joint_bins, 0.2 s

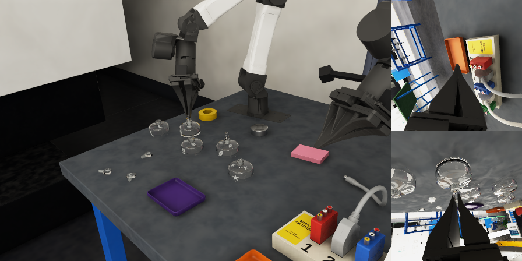R joints -37 -16 133 48 56 -63, 286 -390 885, 50 32 -80, -52 86 2, 5. L joints 23 6 99 31 87 74, 465 77 997, 62 -31 -72, -53 52 -68, 0. Camera 1016 305 1306, -66 -61 -43, -64 76 -9

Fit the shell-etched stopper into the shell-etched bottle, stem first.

128 129 130 126 128 128 71 128 128 128 128 128 128 0
